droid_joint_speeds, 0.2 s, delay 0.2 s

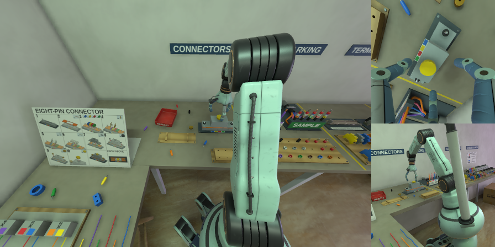R joints 53 21 92 10 61 -12, 303 -400 122, 0 1 -100, 70 -72 -1, 95, tips 0 -55 147, 48 28 146, -48 28 147. Torso joints 157. Base. Head -45 45. Camera 39 153 609, 50 -50 -71, -70 -71 0

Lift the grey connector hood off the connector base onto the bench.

[-0.03, 0.11, 0.09, 0.02, -0.20, -0.01, 0.33, 0.000, 0.000, 0.000, 0.000, 0.000, 0.000, 0.000, 0.000, 0.000, 0.000, 0.000, 0.000, 0.00, 0.00, 0.00]
